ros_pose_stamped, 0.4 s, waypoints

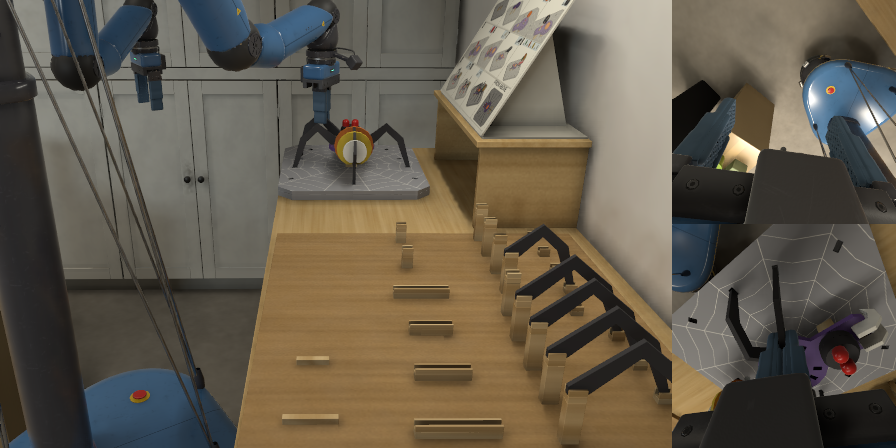R 544 37 127, 0 0 -100, 84 54 0, 5. L 270 420 126, 0 1 -100, 0 -100 -1, 94. Base. Camera -236 -1205 470, 51 77 -38, 84 -55 1
right_pose: {position: {x: 0.5437, y: 0.0373, z: 0.1270}, orientation: {x: 0.477, y: 0.879, z: -0.001, w: 0.001}}
right_gripper: {position: 0.0053}
left_pose: {position: {x: 0.2705, y: 0.4202, z: 0.1260}, orientation: {x: -1.000, y: 0.001, z: -0.001, w: 0.003}}
left_gripper: {position: 0.0940}
base: {forward: 0.0000, left: 0.0000, turn_left: 0.000}

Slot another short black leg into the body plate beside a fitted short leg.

right_pose: {position: {x: 0.5436, y: 0.0368, z: 0.1187}, orientation: {x: 0.477, y: 0.879, z: -0.001, w: -0.004}}
right_gripper: {position: 0.0003}
left_pose: {position: {x: 0.2702, y: 0.4200, z: 0.1262}, orientation: {x: -1.000, y: 0.001, z: -0.001, w: 0.003}}
